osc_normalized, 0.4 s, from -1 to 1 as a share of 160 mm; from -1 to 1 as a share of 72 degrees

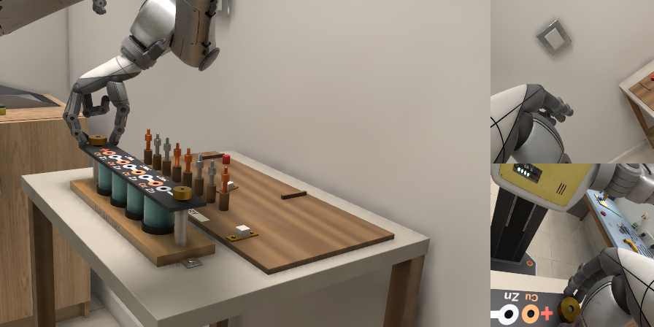R 473 39 97, 0 0 -100, -85 53 0, 35, tips 14 25 134, 26 76 135, 7 76 135, -11 44 67. L 540 342 305, 0 0 -100, -100 0 0, 104, tips 9 10 133, 25 -112 135, 6 -113 135, -11 -113 131. Base. Camera 111 -868 343, 58 76 -28, 81 -59 7

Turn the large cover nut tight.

[-0.002, 0.000, 0.001, 0.001, 0.001, 0.640, 0.36, 0.000, 0.000, 0.000, 0.000, 0.000, 0.000, 0.000, 0.000, 0.000, -0.001, 0.001, 0.009, 0.000, 0.000, 0.000, 0.000, 0.000, 0.000, -1.00, 0.000, 0.000, 0.000, 0.000, 0.000, 0.000, 0.000, 0.000, 0.000, 0.000, 0.000, 0.000, 0.000, 0.000, 0.000]
